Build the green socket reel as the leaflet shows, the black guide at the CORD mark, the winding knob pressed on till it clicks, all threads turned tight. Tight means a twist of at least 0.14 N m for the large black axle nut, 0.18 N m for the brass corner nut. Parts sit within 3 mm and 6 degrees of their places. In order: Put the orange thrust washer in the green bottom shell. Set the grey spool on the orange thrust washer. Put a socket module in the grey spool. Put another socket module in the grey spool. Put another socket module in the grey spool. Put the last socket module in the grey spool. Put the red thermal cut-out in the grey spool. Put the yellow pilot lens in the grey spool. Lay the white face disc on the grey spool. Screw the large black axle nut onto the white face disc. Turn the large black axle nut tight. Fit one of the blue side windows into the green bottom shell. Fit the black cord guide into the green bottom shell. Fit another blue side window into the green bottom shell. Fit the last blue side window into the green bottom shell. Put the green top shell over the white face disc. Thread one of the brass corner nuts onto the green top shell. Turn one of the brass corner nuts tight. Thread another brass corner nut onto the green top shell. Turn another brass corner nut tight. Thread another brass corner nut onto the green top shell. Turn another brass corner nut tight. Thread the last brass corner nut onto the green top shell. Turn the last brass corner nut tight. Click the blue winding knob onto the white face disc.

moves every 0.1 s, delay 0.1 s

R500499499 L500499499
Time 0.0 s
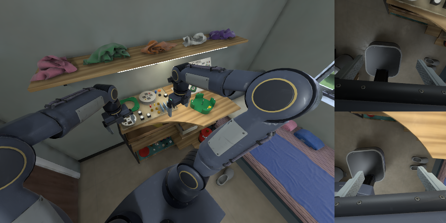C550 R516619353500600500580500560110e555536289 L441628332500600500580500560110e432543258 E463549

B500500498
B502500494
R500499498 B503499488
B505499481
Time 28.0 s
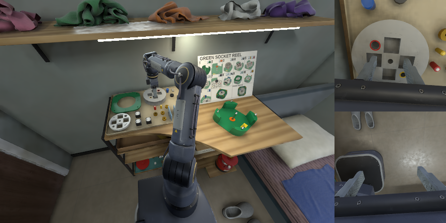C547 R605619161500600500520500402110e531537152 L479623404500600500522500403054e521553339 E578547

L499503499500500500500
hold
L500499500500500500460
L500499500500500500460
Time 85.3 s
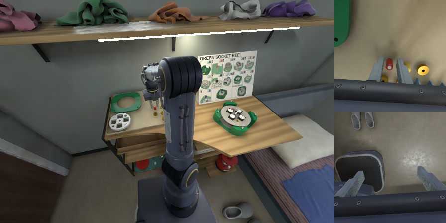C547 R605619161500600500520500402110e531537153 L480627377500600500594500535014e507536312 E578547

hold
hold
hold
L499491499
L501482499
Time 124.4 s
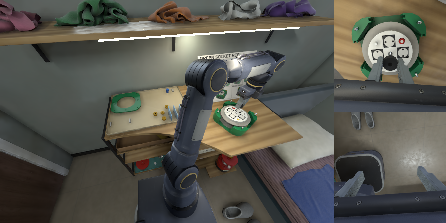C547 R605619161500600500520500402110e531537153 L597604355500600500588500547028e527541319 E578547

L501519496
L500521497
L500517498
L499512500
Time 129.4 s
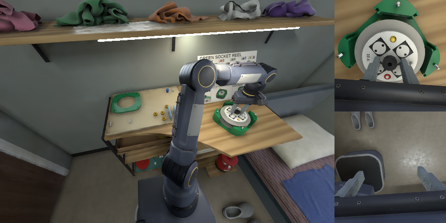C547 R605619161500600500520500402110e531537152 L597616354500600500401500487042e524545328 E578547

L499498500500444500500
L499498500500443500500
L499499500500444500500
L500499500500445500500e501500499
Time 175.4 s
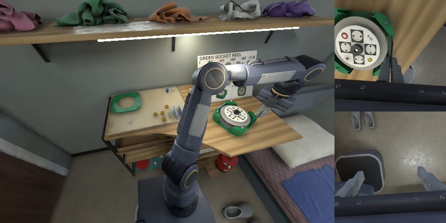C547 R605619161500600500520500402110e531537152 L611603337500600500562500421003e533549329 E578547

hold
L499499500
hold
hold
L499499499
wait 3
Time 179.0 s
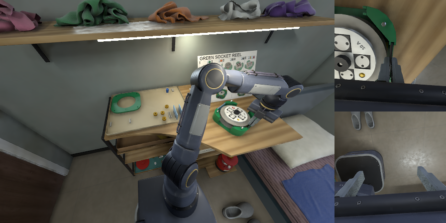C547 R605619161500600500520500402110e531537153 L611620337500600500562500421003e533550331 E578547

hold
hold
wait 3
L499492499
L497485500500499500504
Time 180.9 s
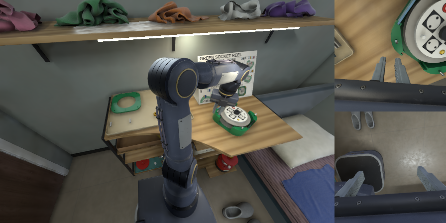C547 R605619161500600500520500402110e531537153 L561611351500600500595500468018e501534301 E578547

L446500515500483500500e498495472
L447500514500483500500
L447500514500482501500
L446500514500482501500
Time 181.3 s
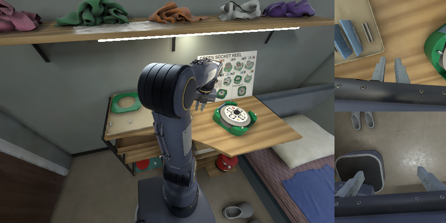C547 R605620161500600500520500402110e531537153 L539611357501600500600499493018e501532291 E578547

L446500515500483501500
L449501514500484500500
L461505511500487500500
L475510507500491501500
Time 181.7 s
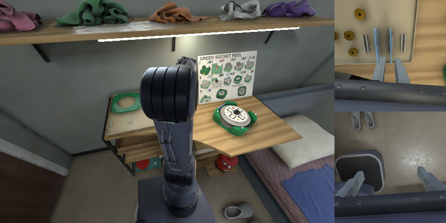C547 R605619161500600500520500402110e531537153 L517612363501600500599499517018e502532289 E578547

L488508503500496501500
hold
hold
hold
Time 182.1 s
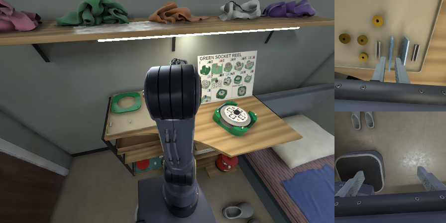C547 R605619161500600500520500402110e531537153 L513614364500600500597500523018e503532290 E578547

hold
hold
L501500501
hold
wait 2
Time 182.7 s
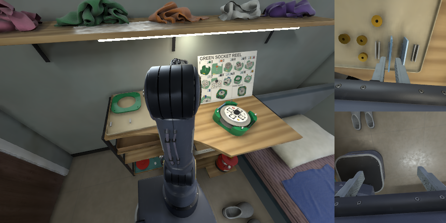C547 R605619161500600500520500402110e531537153 L513614364500600500597500523018e503532291 E578547

L499508500
L499515500
L499518499
L500514499
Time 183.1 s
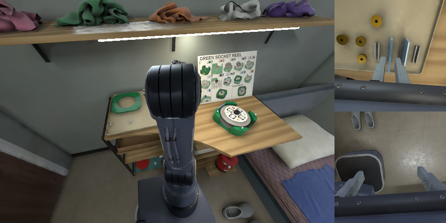C547 R605619161500600500520500402110e531537153 L513618364500600500597500523018e503532292 E578547

L500508500
hold
hold
L499500499501500500482
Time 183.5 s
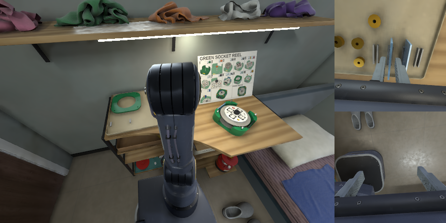C547 R605619161500600500520500402110e531537153 L513622364500600500597500523018e503532293 E578547

hold
hold
hold
hold
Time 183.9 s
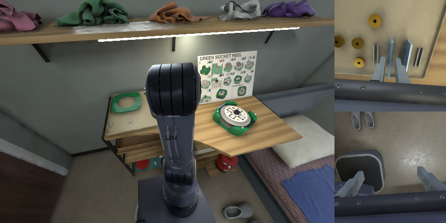C547 R605619161500600500520500402110e531537153 L513622364500600500597500523007e503532293 E578547

L500500500
hold
hold
L500491500
L501481500
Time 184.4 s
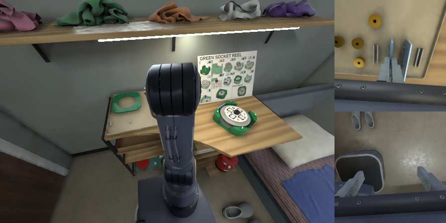C547 R605619161500600500520500402110e531537153 L513622364500600500597500523003e503532292 E578547

L507469498500499500500
L516463494500497499500
L531469488500494500500
L544482484499491500500
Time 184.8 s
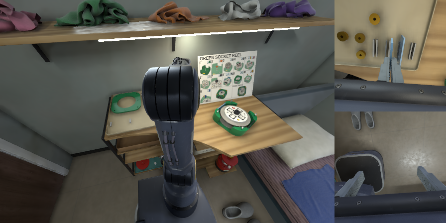C547 R605619161500600500520500402110e531537153 L518609362500600501597499525003e502532287 E578547

L551491482499490500500e501500498
L552493481500490499500
L553494480500490499500
L554494481500490499500
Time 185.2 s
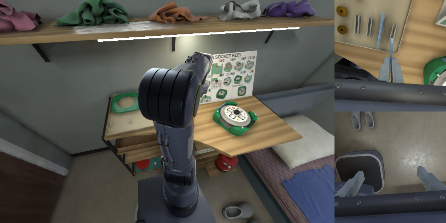C547 R605619161500600500520500402110e531537153 L538605355500600501592500539003e502532288 E578547

L553494482499490499500
L552493482499490499500
L552493481500490500500
L552494481500490500500
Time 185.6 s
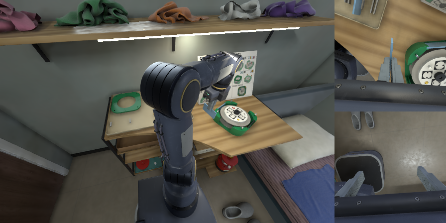C547 R605619161500600500520500402110e531537153 L561602347500600500586500552003e503533298 E578547

L548495483500491499500
L540496486500492499500
L524503491
L508510496
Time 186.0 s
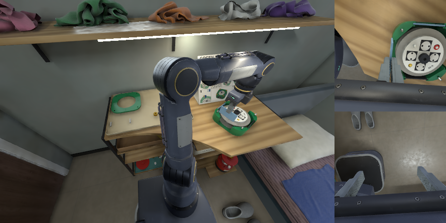C547 R605619161500600500520500402110e531537153 L579600340500600500579500561003e507537312 E578547

L500509499
hold
hold
hold
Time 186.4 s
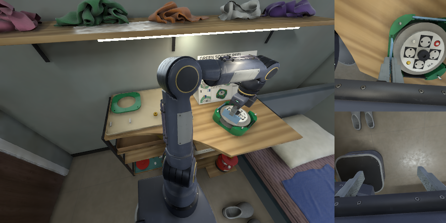C547 R605619161500600500520500402110e531537153 L580603340500600500579500562003e507537313 E578547

hold
hold
L498499500
hold
L498499500
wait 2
L499504500498500499500
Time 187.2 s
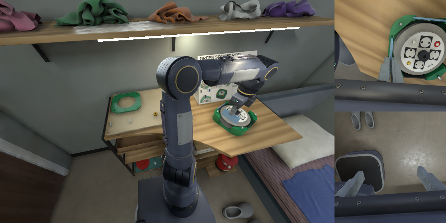C547 R605619161500600500520500402110e531537153 L580603340500600500579500562003e507536312 E578547

L499509501497500497500
L499511501497500497500
L499511500497500497500
L499510500
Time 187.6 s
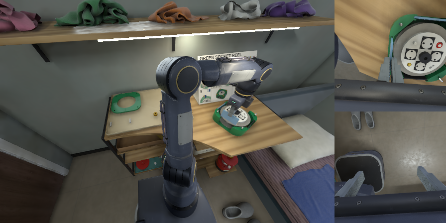C547 R605619161500600500520500402110e531537153 L580607340503600496579500562003e507536312 E578547

L499508501
L498504501
L498501501
L498501501
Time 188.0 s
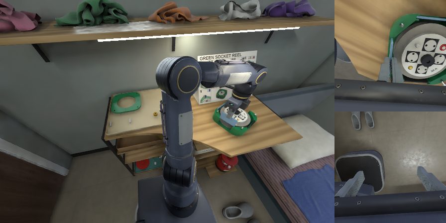C547 R605619161500600500520500402110e531537153 L579610341504600495579500562003e507536312 E578547

L499503500501500501500
L500505499503500503500
L501504498504500503500
L500502499503500502500
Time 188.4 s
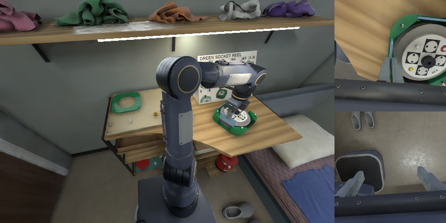C547 R605619161500600500520500402110e531537153 L579611341502600498579500562003e507537314 E578547

hold
hold
L500508499
L500516499
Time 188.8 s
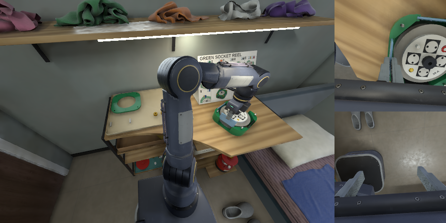C547 R605619161500600500520500402110e531537153 L580612341501600499579500562003e508537314 E578547

L499520499
L499517500
L499511500501500500500
hold
